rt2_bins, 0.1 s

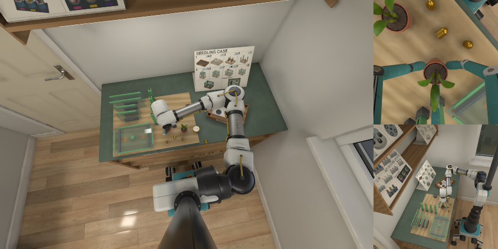R 417 62 68, 1 0 -100, -24 97 0, 42, tips 0 -28 199, 24 14 199, -23 14 199. Base. Camera 56 -14 1031, 35 -6 -93, -17 -99 0

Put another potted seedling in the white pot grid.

0 129 126 144 128 128 128 216 128 128 128 128 128 128 128 128 128 128 128 128
